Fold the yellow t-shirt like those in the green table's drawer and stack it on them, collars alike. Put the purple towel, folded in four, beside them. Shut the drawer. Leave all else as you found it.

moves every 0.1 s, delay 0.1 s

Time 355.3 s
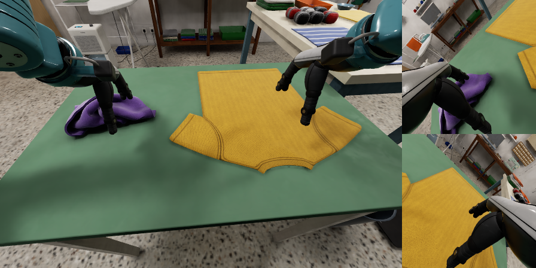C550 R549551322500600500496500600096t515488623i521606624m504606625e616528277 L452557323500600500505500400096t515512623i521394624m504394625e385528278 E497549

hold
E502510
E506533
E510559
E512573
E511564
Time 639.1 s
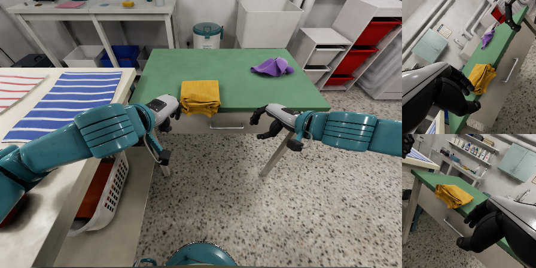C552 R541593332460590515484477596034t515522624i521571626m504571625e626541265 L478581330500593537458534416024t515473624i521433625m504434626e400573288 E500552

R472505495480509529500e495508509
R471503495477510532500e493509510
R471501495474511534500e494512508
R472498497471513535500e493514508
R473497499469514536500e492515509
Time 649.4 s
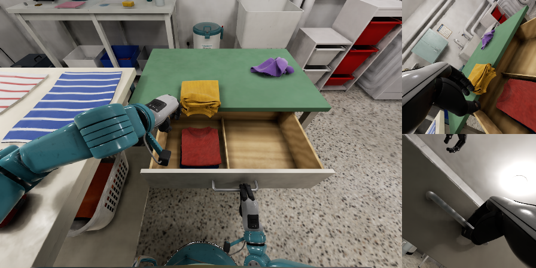C552 R536642302502542591501409542000t514543622i518551624m505549624e593603232 L478581330500593537458534416024t515473624i521433625m504434626e400573287 E500552

hold
R500498497
R500498495
R500498493
R500498492
R500498492
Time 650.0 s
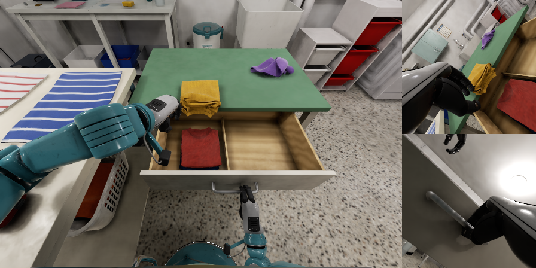C552 R536642300502542591501409542000t514543622i518552624m505549624e594603231 L478581330500593537458534416024t515473624i521433625m504434626e400573287 E500552

R500498492
R500497492
R500498493
R500498493
R500498493
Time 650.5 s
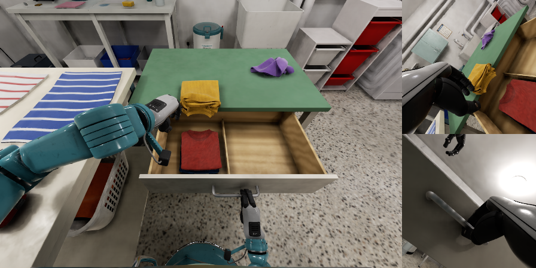C552 R536641297502542591501409542000t514543622i518551624m505549624e594603229 L478581330500593537458534416024t515473624i521433625m504434626e400573287 E500552

R500498492
R500498492
R500498492
R500498493
R500498493
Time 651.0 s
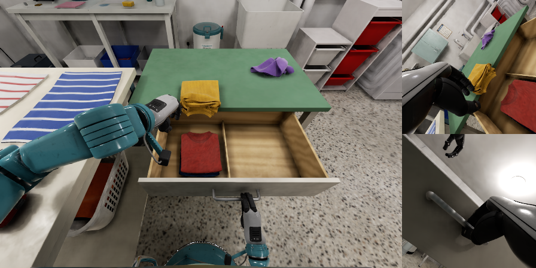C552 R536642293501542591501409542000t514543622i518552624m505549624e594603227 L478581330500593537458534416024t515473624i521433625m504434626e400573287 E500552

R500498493
R500498492
R500498492
R500500499
R500499500
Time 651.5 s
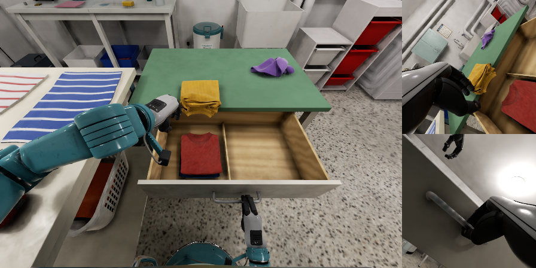C552 R536642292502542591501409542000t514543622i518552624m505549624e594603227 L478581330500593537458534416024t515473624i521433625m504434626e400573287 E500552

R500498499t504522490
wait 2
Ri502484493
Rm500495497
R500497499 Le496491503
Rt504523489 Le491478507
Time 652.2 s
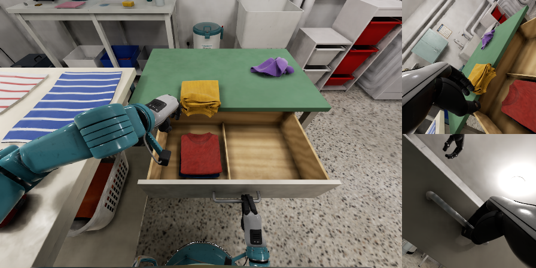C552 R536642292502542591501409542000t514543623i517552624m505549624e594603227 L478581330500593537458534416024t515473624i521433625m504434626e399572288 E500552

Rm500495497 Le489469509
Le489467509
Le491466508
Le493466507
Le495466506
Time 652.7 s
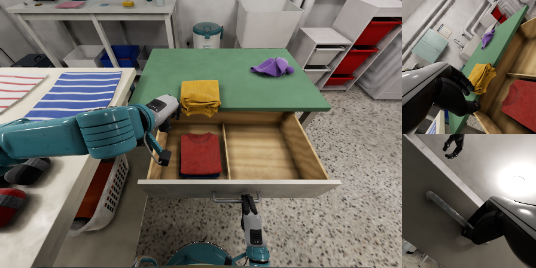C552 R536641292502542591501409542000t514543623i517551624m505549623e594603227 L478581330500593537458534416024t515473624i521433625m504434626e394554293 E500552

Le497467505
Le499467505
Le501466504
Le502469503
hold
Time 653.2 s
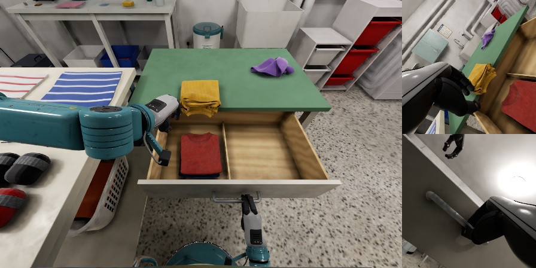C552 R536641292501542591501409542000t514543623i517551624m505549623e594603227 L478581330500593537458534416024t515473624i521433625m504434626e394537295 E500552

hold
hold
Rt503520491i502485493
Rt501509497i501494498m500498499
Rt499500500i497500500m500501500
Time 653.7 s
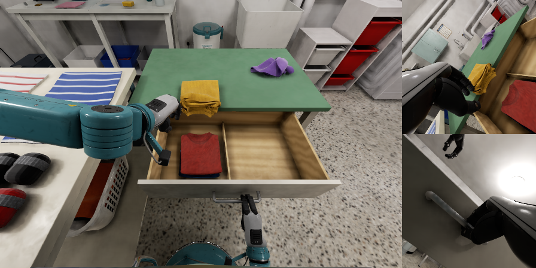C552 R537641292502542591501409542000t515542623i523551624m505548623e594603227 L478581330500593537458534416024t515473624i521433625m504434626e394536295 E500552

Rt499499500i494502500
Rt500499500i498502500m500502500
Rt500499499i499502499m500503500
Rt500497499i499504500m500505500
Rt500489500i500511501m500514502
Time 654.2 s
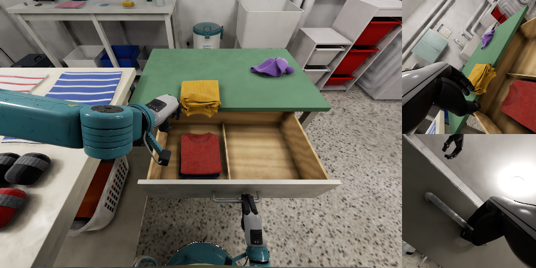C552 R536641292501542591501409542001t514538623i517555624m505552623e594602227 L478581330500593537458534416024t515473624i521433625m504434626e394536295 E500552

Rt501480501i502513501m500518502
Rt501486501i502513500
Rt500493501i501508500m499508500
Ri502504500
Rt500501500
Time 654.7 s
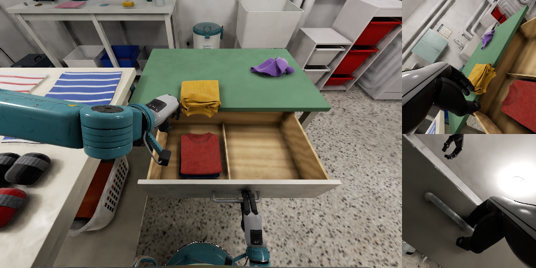C552 R536641292501542591501409542034t515522625i520571625m504571625e594602227 L478581330500593537458534416024t515473624i521433625m504434626e394536295 E500552

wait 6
Ri501501500
hold
hold
hold
hold
R499500499
hold
hold
hold
R501494489t500497500i500503500m500503500
